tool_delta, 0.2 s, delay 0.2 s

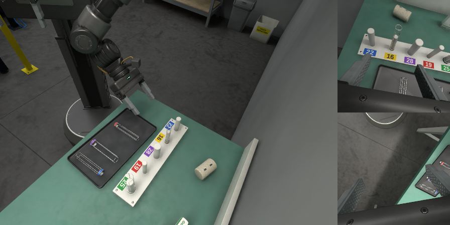R -424 315 565, 0 100 0, 99 0 13, 110. L -42 512 436, 62 68 -40, -54 0 -84, 80. Camera 679, 8 78 62, 100 -10 0

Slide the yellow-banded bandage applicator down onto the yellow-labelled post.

done
